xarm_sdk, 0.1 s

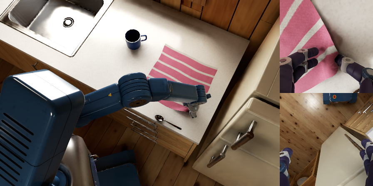R 545 -225 331, 0 0 -100, 0 100 0, 126, tips 0 -75 146, 12 74 147, -12 74 147. L 632 233 18, 0 13 -99, 0 -99 -13, 29, tips 0 23 143, 12 -22 145, -12 -24 145. Camera 368 -143 1316, 4 37 -93, 96 -26 -6
right.set_servo_cartesian([545.4, -225.4, 331.2, 180.0, -0.1, 180.0])
right.set_gripper_position(850)
right.move_thumb(0.0, -74.9, 145.6)
right.move_index(11.5, 73.6, 146.7)
right.move_middle(-11.5, 73.6, 146.7)
left.set_servo_cartesian([631.7, 233.4, 17.6, -172.5, 0.0, -0.2])
left.set_gripper_position(197)
left.move_thumb(0.0, 23.4, 143.1)
left.move_index(11.5, -22.2, 145.1)
left.move_middle(-11.5, -23.6, 145.1)

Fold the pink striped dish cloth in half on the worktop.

right.set_servo_cartesian([546.0, -224.8, 331.2, 180.0, -0.1, 180.0])
left.set_servo_cartesian([631.2, 229.5, 14.3, -172.5, 0.1, -0.1])
left.set_gripper_position(90)
left.move_thumb(0.0, 14.4, 142.1)
left.move_index(11.5, -14.2, 144.2)
left.move_middle(-11.5, -15.6, 144.1)
